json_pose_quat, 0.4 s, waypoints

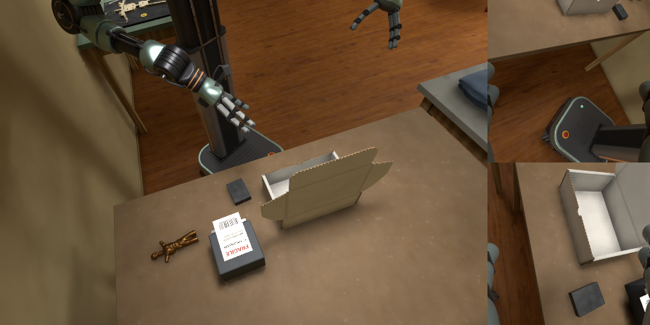R 368 -229 219, 67 36 -65, 70 -60 39, 126, tips 0 -75 146, 12 74 147, -12 74 147. L 461 286 239, 18 -78 -59, -78 -48 41, 126, tips 0 75 145, 12 -74 147, -12 -74 147. Base. Camera 786 -584 763, -46 35 -81, 71 69 -10
{"right": {"position": [0.368, -0.229, 0.219], "rotation": [0.007, 0.791, 0.448, 0.416], "gripper": 0.126, "thumb": [0.000, -0.075, 0.146], "index": [0.012, 0.074, 0.147], "middle": [-0.012, 0.074, 0.147]}, "left": {"position": [0.461, 0.286, 0.239], "rotation": [0.364, 0.819, -0.356, 0.266], "gripper": 0.126, "thumb": [0.000, 0.075, 0.145], "index": [0.012, -0.074, 0.147], "middle": [-0.012, -0.074, 0.147]}, "base": [0.000, 0.000, 0.000]}

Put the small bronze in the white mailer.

{"right": {"position": [0.369, -0.228, 0.120]}, "left": {"position": [0.461, 0.287, 0.139]}}
